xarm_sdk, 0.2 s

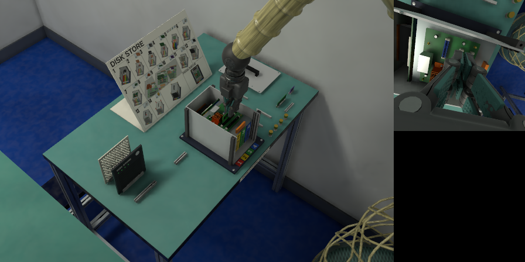R 674 -319 174, -1 0 -100, -83 55 1, 2. Base. Camera 699 627 1187, 6 -63 -77, -99 -10 0
arm.set_servo_cartesian([674.0, -319.4, 174.0, 179.5, -0.4, -123.6])
arm.set_gripper_position(13)
base.move(0.0, 0.0, 0.0)

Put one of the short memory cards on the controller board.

arm.set_servo_cartesian([674.1, -319.7, 166.8, 179.5, -0.4, -123.6])
arm.set_gripper_position(0)
